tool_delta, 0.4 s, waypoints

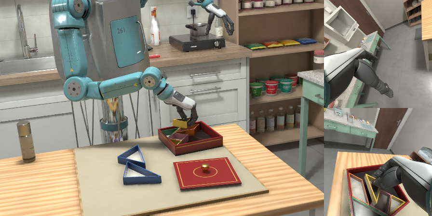R 67 552 1514, 14 94 31, 89 1 -45, 0, tips 15 38 124, 25 51 126, 6 51 125. L 251 318 2080, 0 100 0, -88 0 48, 96, tips 15 12 123, 21 -106 124, 4 -106 125. Base. Camera 641, -2 31 95, 100 6 0

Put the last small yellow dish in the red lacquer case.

R504511509500500498500t502518493i497492497m500492496 L500500500 B500500500
